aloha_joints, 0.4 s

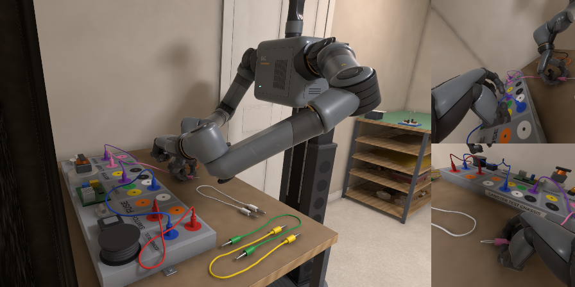R joints 13 29 -48 106 27 -53 45, 473 5 -2, -22 37 -90, 95 30 -11, 0, tips 16 34 106, 25 56 107, 6 44 72, -13 40 64. L joints 43 66 -70 78 -13 44 72, 597 178 137, 17 -47 -87, -29 82 -50, 9, tips 17 -28 107, 26 -64 109, 6 -44 75, -13 -40 67. Torso joints 752. Base. Camera 762 864 408, -40 -87 -28, -91 41 4
[0.759, 1.149, -1.218, 1.358, -0.230, 0.766, 1.250, 0.10, 0.017, -0.028, 0.107, 0.026, -0.064, 0.109, 0.006, -0.044, 0.075, -0.013, -0.040, 0.067, 0.219, 0.508, -0.838, 1.852, 0.465, -0.934, 0.794, 0.00, 0.016, 0.034, 0.106, 0.025, 0.056, 0.107, 0.006, 0.044, 0.072, -0.013, 0.040, 0.064, 0.752, 0.000, 0.000, 0.000]

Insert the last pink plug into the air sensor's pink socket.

[0.760, 1.148, -1.219, 1.355, -0.231, 0.767, 1.251, 0.10, 0.017, -0.028, 0.107, 0.026, -0.065, 0.109, 0.006, -0.044, 0.075, -0.013, -0.040, 0.067, 0.221, 0.511, -0.834, 1.863, 0.470, -0.945, 0.795, 0.00, 0.020, 0.050, 0.099, 0.024, 0.041, 0.099, 0.006, 0.044, 0.067, -0.013, 0.040, 0.059, 0.752, 0.000, 0.000, 0.000]
